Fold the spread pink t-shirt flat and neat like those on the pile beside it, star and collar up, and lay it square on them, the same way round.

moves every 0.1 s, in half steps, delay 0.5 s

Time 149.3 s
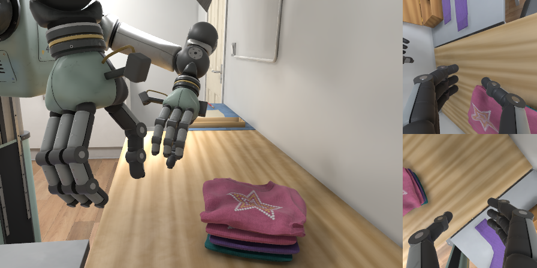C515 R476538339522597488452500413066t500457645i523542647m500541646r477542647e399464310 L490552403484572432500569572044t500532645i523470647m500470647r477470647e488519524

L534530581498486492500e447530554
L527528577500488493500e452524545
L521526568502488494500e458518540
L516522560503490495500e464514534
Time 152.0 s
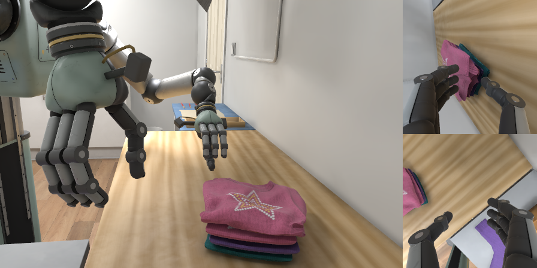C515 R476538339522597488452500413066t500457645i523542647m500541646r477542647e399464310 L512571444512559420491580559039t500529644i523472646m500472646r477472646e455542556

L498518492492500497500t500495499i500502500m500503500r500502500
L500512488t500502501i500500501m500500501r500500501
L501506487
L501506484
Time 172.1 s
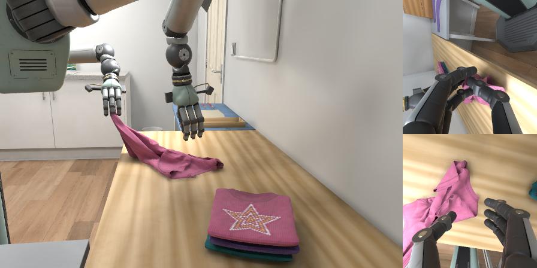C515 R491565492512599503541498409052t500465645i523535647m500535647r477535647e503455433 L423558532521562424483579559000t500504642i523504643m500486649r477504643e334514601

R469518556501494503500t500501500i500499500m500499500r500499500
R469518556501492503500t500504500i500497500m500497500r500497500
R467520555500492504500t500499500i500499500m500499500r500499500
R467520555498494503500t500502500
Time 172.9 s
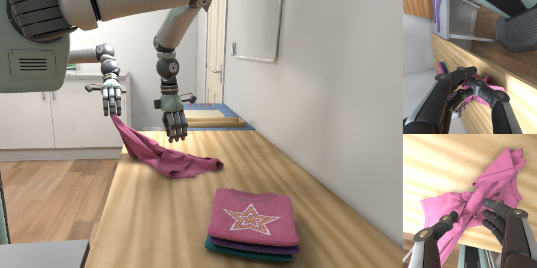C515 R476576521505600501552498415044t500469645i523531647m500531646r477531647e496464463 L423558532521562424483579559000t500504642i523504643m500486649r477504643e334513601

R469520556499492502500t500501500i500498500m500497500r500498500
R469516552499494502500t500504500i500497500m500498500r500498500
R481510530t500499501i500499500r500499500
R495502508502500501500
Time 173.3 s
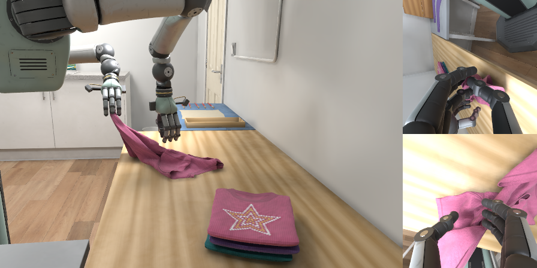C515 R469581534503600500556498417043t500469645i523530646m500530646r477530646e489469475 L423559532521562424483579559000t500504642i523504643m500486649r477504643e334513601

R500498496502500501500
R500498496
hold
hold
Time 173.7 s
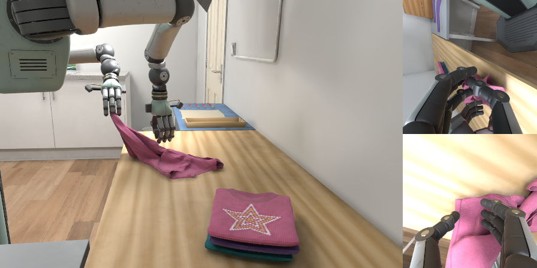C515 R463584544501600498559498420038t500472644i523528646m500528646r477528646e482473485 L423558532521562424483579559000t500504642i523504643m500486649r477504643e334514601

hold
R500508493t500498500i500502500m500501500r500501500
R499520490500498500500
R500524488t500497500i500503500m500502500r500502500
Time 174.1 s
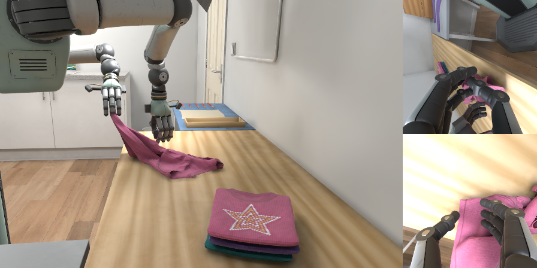C515 R463585545500600499559499420040t500471645i523528646m500528646r477528646e482473485 L423558532521562424483579559000t500504642i523504643m500486649r477504643e334514601

R499524490t500498500i500501500
R499524490502498501500t500497500i500502500m500503500r500503500
R499522490i500502500r500502500
R500512493
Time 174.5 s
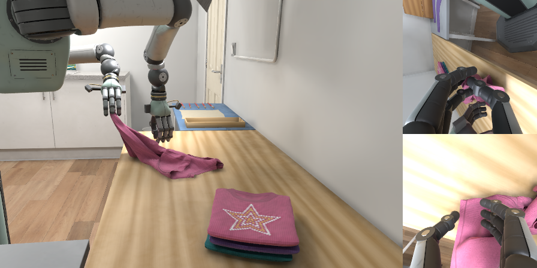C515 R463586544501600499560499420040t500470645i523528646m500528646r477529646e482475485 L423558532521562424483579559000t500504642i523504643m500486649r477504643e334514601

hold
hold
hold
hold
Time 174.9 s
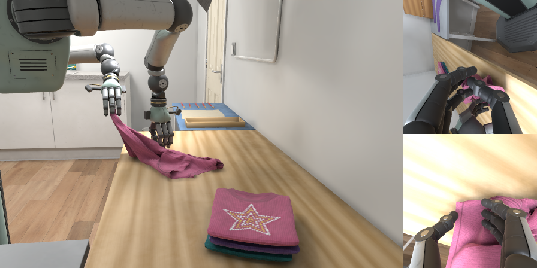C515 R463592542500600499561499421046t500467645i523531646m500531646r477531646e483478484 L423558532521562424483579559000t500504642i523504643m500486649r477504643e334514601

R500498496
hold
hold
hold
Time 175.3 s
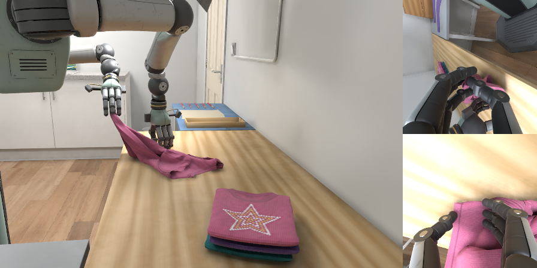C515 R463593542500600499561500421047t500467645i523532646m500532646r477531646e483478484 L423558532521562424483579559000t500504642i523504643m500486649r477504643e334514601

hold
R499500497
R499502497
R499504497
R499504497
R499504497
R499504497
R499504497
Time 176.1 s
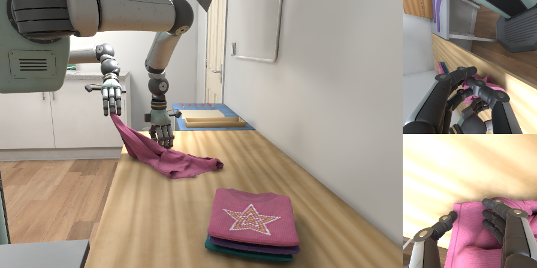C515 R463593542500600499561500421047t500467645i523532646m500532646r477531646e483478484 L423558532521562424483579559000t500504642i523504643m500486649r477504643e334514601

R499504497
R499504497
R499504497
hold
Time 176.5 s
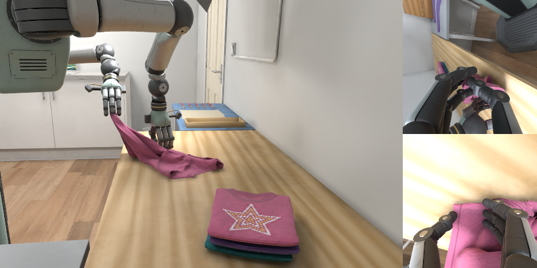C515 R463594542500600499561500421047t500467645i523532646m500532646r477531646e483479484 L423558532521562424483579559000t500504642i523504643m500486649r477504643e334514601

Rm500500501
hold
Rr500501501
hold
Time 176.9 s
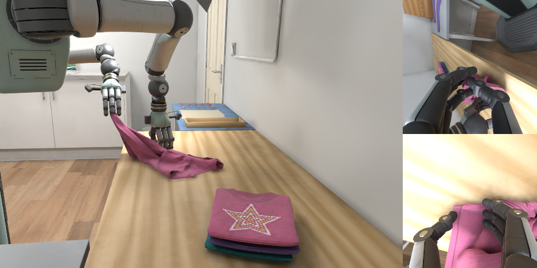C515 R463595542500600499561499421047t500467645i523532646m500532646r477531646e483480485 L423558532521562424483579559000t500504642i523504643m500486649r477504643e334514601

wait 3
R499504497501500498500
Rt500502500i500498500m500498500r500499500
Rt500504499r500498500
Rt500509498i500496499m500495499r500496499
Rt500512497i500495499m500494499r500494499
R499502497t500513497i500493499m500492499r500492499
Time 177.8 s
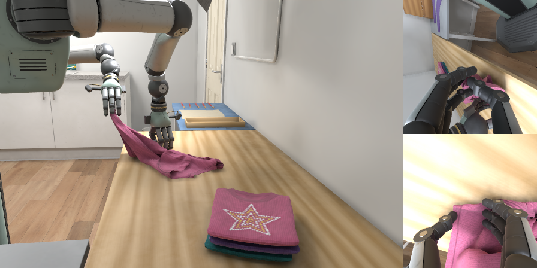C515 R463595542501600499561498421047t500467645i523532646m500532647r477531646e482480485 L423558532521562424483579559000t500504642i523504643m500486649r477504643e334514601

Rt500510497i500494499m500493499r500493499
R498502499t500508499i500494500m500493500r500493500
Rt500504500
R498502499t500500502m500498501r500498501
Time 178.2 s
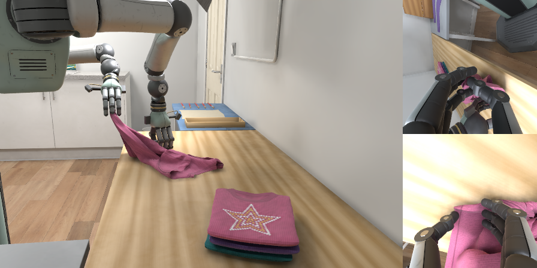C515 R463595542501600499561498421037t500474644i523528646m500529646r477529646e482480485 L423558532521562424483579559000t500504642i523504643m500486649r477504643e334514601

R498504499t500498502m500499501r500499501
Rt500497502
hold
Rt500498501i500500501
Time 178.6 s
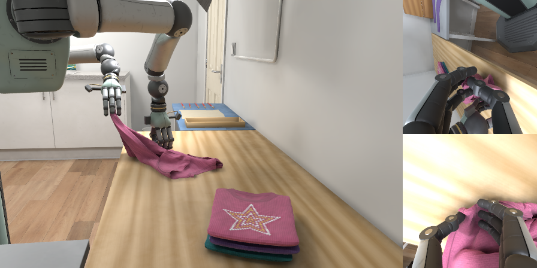C515 R463595542501600499561498421020t500484642i523521645m500521645r477521645e482480485 L423558532521562424483579559000t500504642i523504643m500486649r477504643e334514601

R498504499t500497501i500501501m500501501r500501501
Rt500494501i500502501m500502501r500502501
R499502497t500493501i500503500m500503501r500503501
Rr500503501
R499504497t500495501i500502500m500503501r500503501
Rt500499501i500500501m500501501r500502501
Rt500503500i500498500m500499500r500499500
Rt500508498i500495499m500496499r500497500
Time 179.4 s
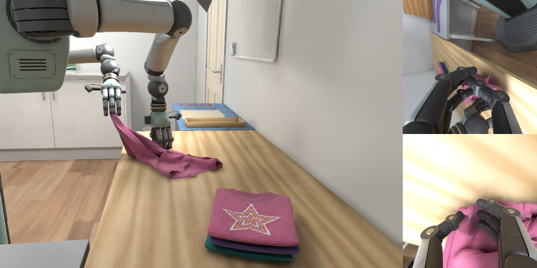C515 R463595542501600499561498421024t500479644i523521646m500521646r477521646e482480485 L423558532521562424483579559000t500504642i523504643m500486649r477504643e334514601

Rt500509497i500495498m500495499r500496499
Rt500511497i500494499m500494499r500494499
Rt500509497i500495499m500495499r500494499
Rt500509497i500494499m500494499r500494499
Rt500507498i500495499m500495499r500495499
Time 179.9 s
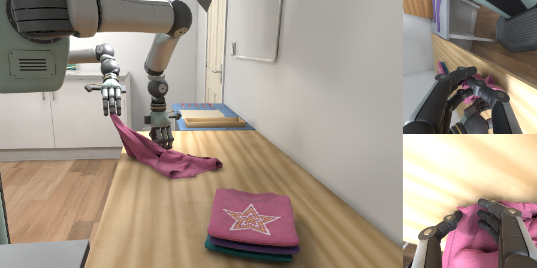C515 R463595542501600499561499421025t500478644i523522646m500521646r477521646e482480485 L423558532521562424483579559000t500504642i523504643m500486649r477504643e334514601

Rt500503500r500497500
R498502499t500499502m500499501r500499501
Rt500497502i500501501
R499504497t500496502m500500501r500501501
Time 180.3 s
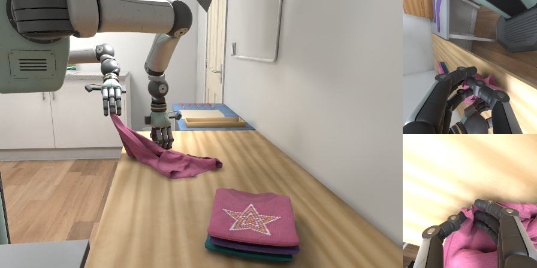C515 R463595542501600499561498421008t500489641i523515645m500515645r477515645e482480485 L423558532521562424483579559000t500504642i523504643m500486649r477504643e334514601

Rr500501501
Rt500496502i500501501m500501501r500502501
R498504499t500496503m500501502r500502502
Rt500498501m500502501
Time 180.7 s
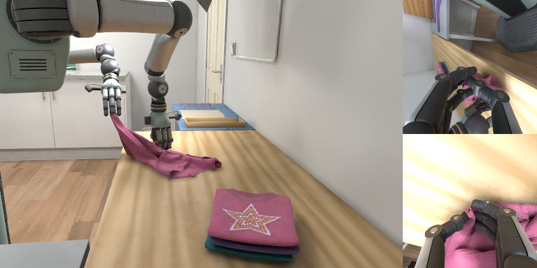C515 R463595542501600499561498421006t500489642i523513645m500513645r477513645e482480485 L423558532521562424483579559000t500504642i523504643m500486649r477504643e334514601

R499504497t500504499i500498499m500499500r500499500
R499504497t500508497i500495498m500496499r500497499
Rt500511496i500494498m500495499r500496499
Rt500511495i500494498m500494498r500495499
Ri500495499r500495499
Rt500509496i500495499m500493499
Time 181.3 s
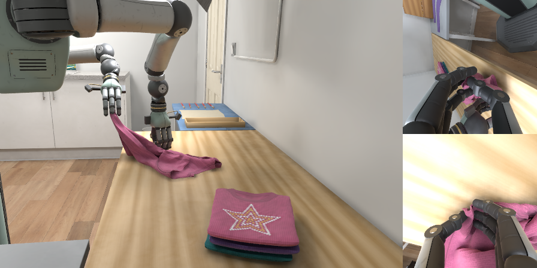C515 R463595542501600499561498421008t500487643i523514646m500513645r477513645e482480485 L423558532521562424483579559000t500504642i523504643m500486649r477504643e334514601

Rt500509496
Rr500497499
Rt500510496m500492498
Ri500498500
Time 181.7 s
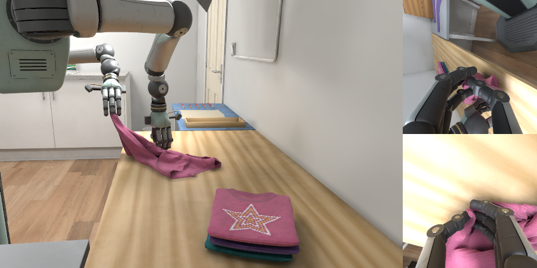C515 R463595542501600499561498421001t500493642i523509644m500512645r477509644e482480485 L423558532521562424483579559000t500504642i523504643m500486649r477504643e334514601

Rr500497500
Rt500510495m500491498
Ri500498499
Rt500511495i500498499r500496499
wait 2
Ri500498500m500490498
hold
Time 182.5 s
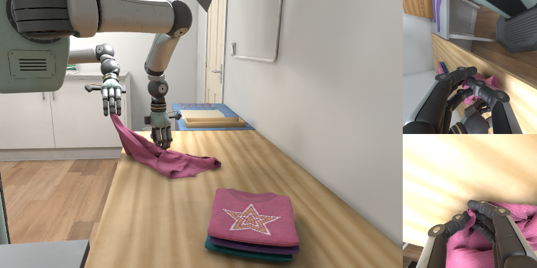C515 R463595542501600499561499421001t500494643i523504643m500512646r477506645e482480485 L423558532521562424483579559000t500504642i523504643m500486649r477504643e334514601

R502502494m500489497 L500498496
R516490486503504502500t500512494r500497499 L508494491
R533474478507508504500 L518490487498500499500
R541464474508510505500i500499499r500497499 L522486484
R540462471507510504500m500488496 L521486482498500499500
R539460473507510504500i500499500m500487496 L520488484
R537460476507508504500 L519488486498500499500
R540460475507508504500i500499500 L519488486497500498500
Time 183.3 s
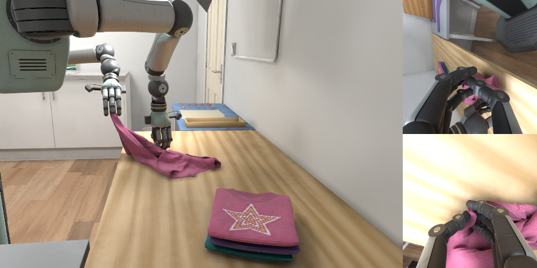C515 R465593541500600500559500419001t500494643i523502644m500513647r477505644e487478480 L424558531521561424483579559000t500504642i523504643m500486649r477504643e336516601

R541462474507510504500t500511495r500499500 L520488487
R540462475508510505500 L521488485
R540462475507510507500i500499500m500486495 L520486484498500499500
R539462473506510506500r500498500 L520486484
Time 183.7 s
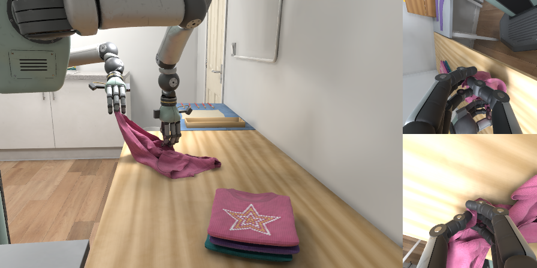C515 R475584535497600507552507415000t500496642i523502643m500513648r477503644e494472469 L429555528522560423484580557000t500504642i523504643m500486649r477504643e342519601

R539460473507510504500t500511494i500499500r500498499 L520486484498500499500
R538456467511508505500i500499500m500485495 L517480478497498498500
R539448461516510505500 L517470470494496498500
R537446457517510504500 L516466468494496498500
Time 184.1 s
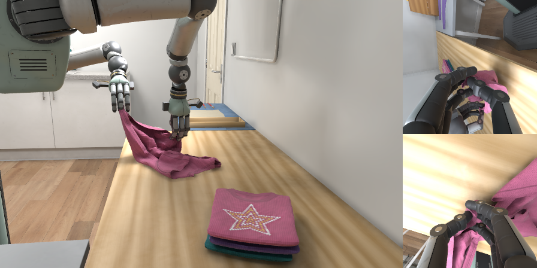C515 R484576530493599513545514412000t500496643i523501643m500514648r477502644e500468456 L434552525522558422484581556000t500504642i523504643m500486649r477504643e347522600

R538444455517510504500i500499500e508480410 L519464467495498497500
R537446457516510505500 L518464469495498497500
R539446458516510505500 L517464470494496498500
R539446458516510505500t500511494m500484494 L517466470494496498500
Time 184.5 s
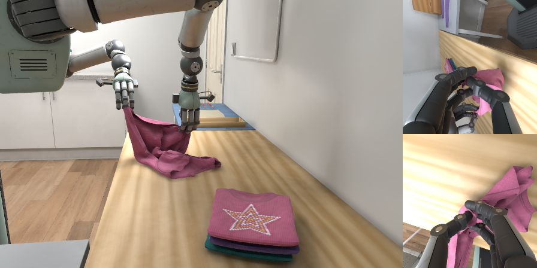C515 R491568525491598519539521411000t500497642i523500643m500514648r477500643e504464440 L437549522524556421485583554000t500504642i523504643m500486649r477504643e352524600

R536446459517508506500 L517466470495498497500
R536446459518508505500 L515466469495498497500
R536446459517510504500 L515466469494496498500
R538446460516510505500 L515466469494496498500
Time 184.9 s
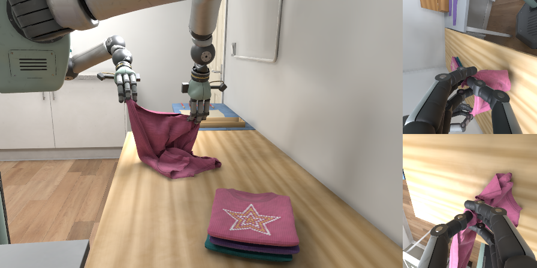C515 R500556516490594532531533411000t500497642i523499643m500514648r477500643e505461419 L442541515526553419485585550000t500504642i523504643m500486649r477504643e358526599

R536448459516510505500 L517466470495496497500
R536446459516510505500 L517466470495498497500
R536444459516510505500 L516464472494498498500
R538446460516510505500 L514466471494496498500
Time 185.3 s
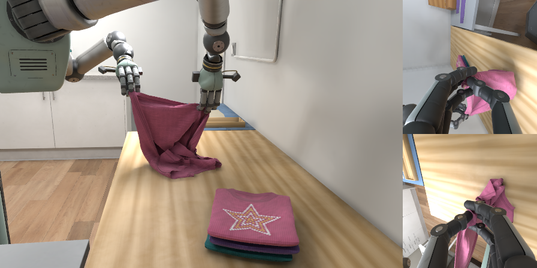C515 R508544507490589545524546415000t500497642i523499643m500514648r477500643e502462400 L445534508529549417485587546000t500504642i523504643m500486649r477504643e364528597

R534448462517508504500e475506453 L514466471495496497500
R524448466515506503500 L510462473495498497500
R515450469515502503500 L507456474495498497500
R511452472515500503500 L506454475495498497500
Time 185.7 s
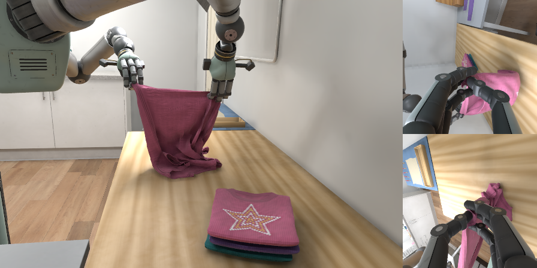C515 R517533499490582556515557419000t500497642i523499643m500514648r477500643e497464385 L450526502531545416485589542000t500504642i523504643m500486649r477504643e372529596

R508454472513500501500 L505456477494500498500
R508452472513500501500 L505456477494500498500
R508452472513500501500 L505456477495498497500
R508452472515500503500 L503454476495498497500
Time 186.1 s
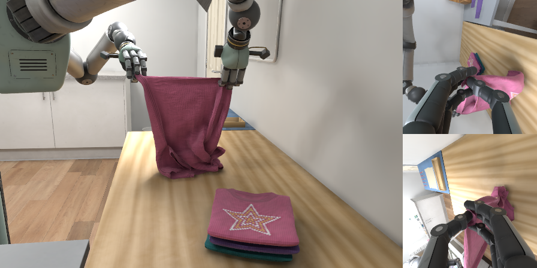C515 R523521491491575566509567426000t500497642i523499643m500514648r477501643e491466375 L453518496534541415485591538000t500503642i523504643m500486649r477504643e380529594

R510452473515500503500 L505454474495498497500
R510454473513500501500 L505456474494498498500
R508452472513500501500 L505456477494500498500
R507452474513500501500 L505456477495500497500
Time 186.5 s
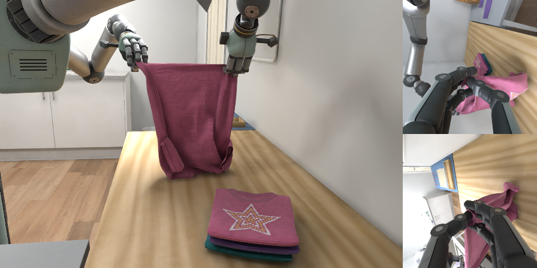C515 R526510484490566575508575435000t500497642i523499643m500514648r477501643e487469368 L455508490536537414487593534000t500503642i523504643m500486649r477504643e388526592

R507452474515500503500 L505454477495498497500
R508452472515500503500 L505454477495498497500
R508452472513500501500 L503454476495498497500
R508452472513500501500 L503456476494498498500
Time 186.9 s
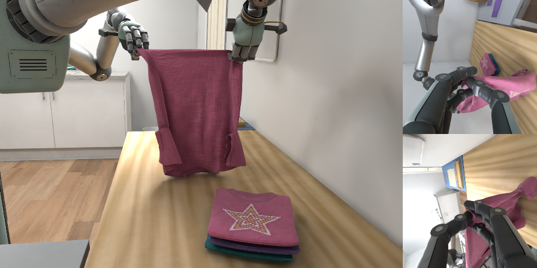C515 R529500478490557581507582443000t500497642i523499643m500514648r477501643e483472363 L457498484537533413487595530000t500503642i523504643m500486649r477504643e396523590

R508456477513498501500 L504460479494498498500
R504472486509498501500 L501474487
L498490496498500499500
hold
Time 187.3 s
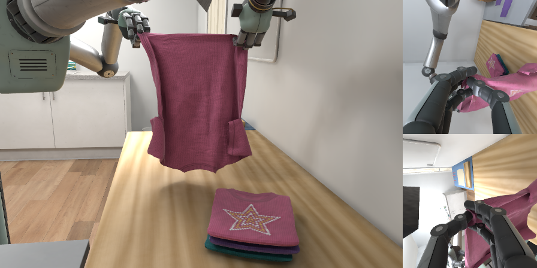C515 R531491473489549586506587451000t500497642i523499643m500514648r477501643e480474360 L459489479538529412489596527000t500503642i523504643m500486649r477504643e405518587

hold
R496498500
hold
hold
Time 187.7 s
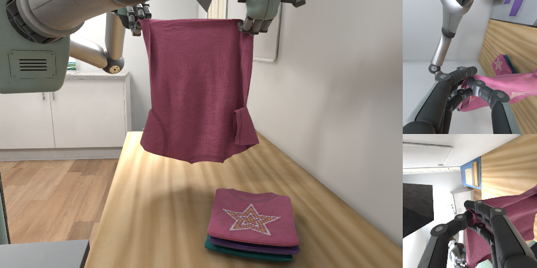C515 R533484468488542590505591458000t500497642i523499643m500514648r477501643e479474359 L460483475540527412489596524000t500503642i523504643m500486649r477504643e409516585

hold
hold
hold
R495516526494502498500 L494518520504502500500
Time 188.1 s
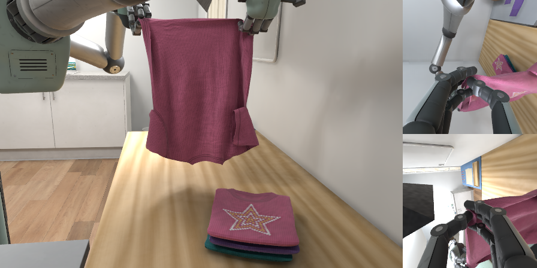C515 R533484468488542590505591458000t500497642i523499643m500514648r477501643e479475359 L460483476539526412489597524000t500503642i523504643m500486649r477504643e409516585

R496534547488502497500 L495538537508504503500
R494542561485500497500e527474532 L495546549508504503500
R496542559485500497500e528474534 L495544549509504504500
R496540554485500497500e528474537 L494544543509504504500
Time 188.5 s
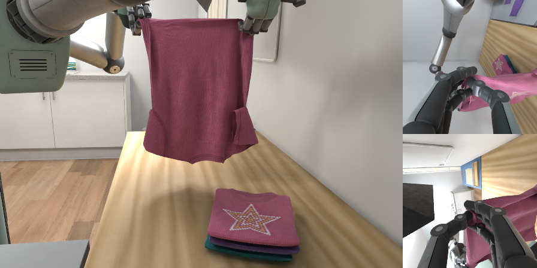C515 R533484468488542590505591458000t500497642i523499643m500514648r477501643e479475359 L460483476539526412489597524000t500503642i523504643m500486649r477504643e409516585

R495542552485502497500 L494544539509504504500
R496540554485502497500 L496546540509504504500
R494542553485500497500 L495544542509504504500
R495544556485500497500 L495544544509504504500
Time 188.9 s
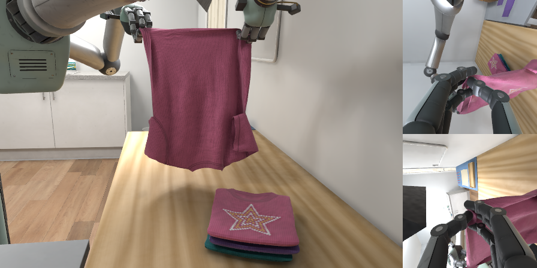C515 R533492480489552585507586449000t500497642i523499643m500514648r477501643e484470365 L460492485536532413488595530000t500503642i523504643m500486649r477504643e400519590

R495542556485500497500 L495544544509504504500e465490521
R495540556485502497500 L494544543509504504500e462478526
R495540556485502497500 L494544543509504504500e467482522
R495540552489500498500 L495542542508504503500e472492513
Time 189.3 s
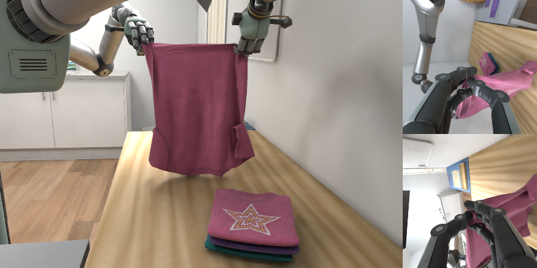C515 R532501490490560579507580440000t500497642i523499643m500514648r477501643e490465374 L460501492533538414487592536000t500503642i523504643m500486649r477504643e393520594

R495540549492500497500 L494540539508504503500
R494540546494500498500 L495540537509504501500
R494540546494500498500 L493540536509504501500e475476517
R496540547494502498500 L494540539508502503500e474472519
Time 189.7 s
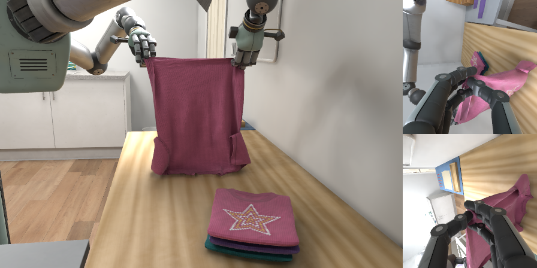C515 R532511502491569572508572432000t500497642i523499643m500514648r477501643e497461386 L459511502529545416485589543000t500503642i523504643m500486649r477504643e385517598

R496538547494502498500 L494538539508502503500
R494538546494500498500 L494540539508504503500
R494538546494500498500 L495540537508504503500
R496540547494500498500 L495540537508504503500e489480510
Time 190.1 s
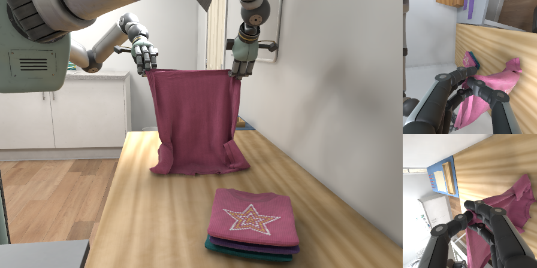C515 R531521513491573567509568427000t500497642i523499643m500514648r477501643e501461397 L459521511526550418486586548000t500503642i523504643m500486649r477504643e379515601

R496540547494500498500 L495540537508504503500e488474511
R494540546494502498500 L495538537509504501500
R494538546494502498500 L493540536509504501500
R496538547494500498500 L495540537508502503500e496482507
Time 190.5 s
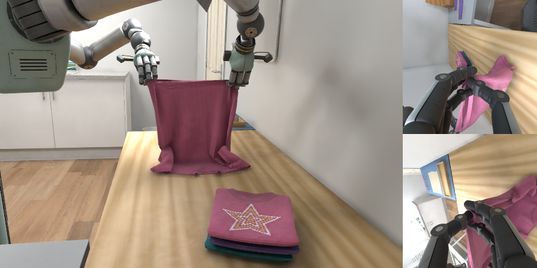C515 R531530523492577563510564424000t500497642i523499643m500514648r477501643e504462409 L458530520523556420485583554000t500503642i523504643m500486649r477504643e375513603

R496536543494500498500 L495536534508502503500e497476508
R497522524 L496522521
hold
hold
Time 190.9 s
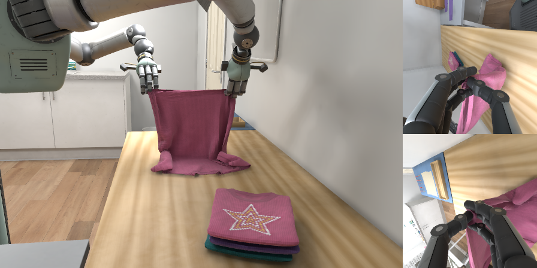C515 R530539534492580559510560421000t500497642i523499643m500514648r477501643e506465423 L457539528520561423486580559000t500503642i523504643m500486649r477504643e372509605

hold
hold
hold
hold
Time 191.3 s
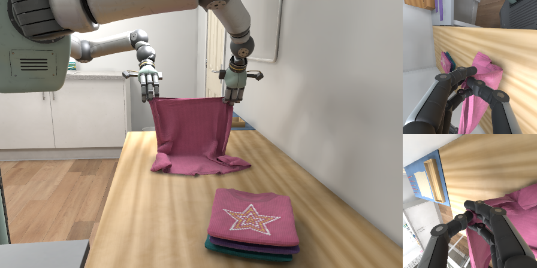C515 R530546541493582556510557418000t500497642i523499643m500514648r477501643e506467431 L457546535518564425486577562000t500503642i523504643m500486649r477504643e371506606

hold
hold
hold
hold
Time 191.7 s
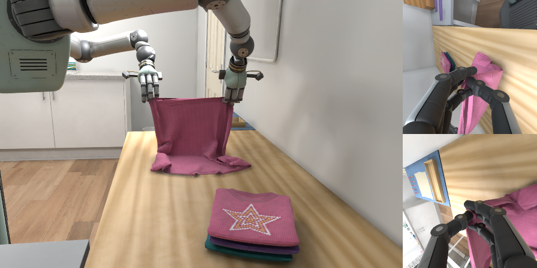C515 R530546541493582557510557419000t500497642i523499643m500514648r477501643e506467431 L457546534518564425486577562000t500503642i523504643m500486649r477504643e371506606

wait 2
Re498502506 Le507502500
R498496499e497504505 L497496498e507506500
Re498510503 Le508512503
Re496514502 Le508516503
Re496516502 Le508518503
Re496518502 Le511520502
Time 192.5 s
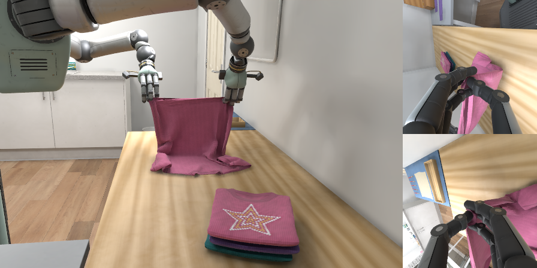C515 R530546541493582557510557419000t500497642i523499643m500514648r477501643e506467431 L457546534518564425486577562000t500503642i523504643m500486649r477504643e371506606

Re496520502 Le512522500
Re496520502 Le512522500
Re495518504 Le511518502
Re495520504 Le511520502
